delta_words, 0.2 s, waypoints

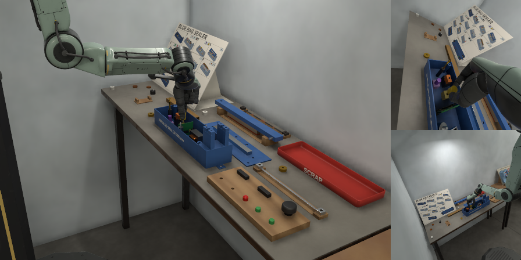R -31 596 1377, 1 100 2, 19 -2 98, 6, tips 20 38 148, 21 72 150, 8 54 76, -14 52 67. Base. Camera 671, 1 43 90, 100 -2 0

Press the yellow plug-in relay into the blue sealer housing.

R right 1 down 3 close 6t503519494i503480493m500500500r500500500 B500500500
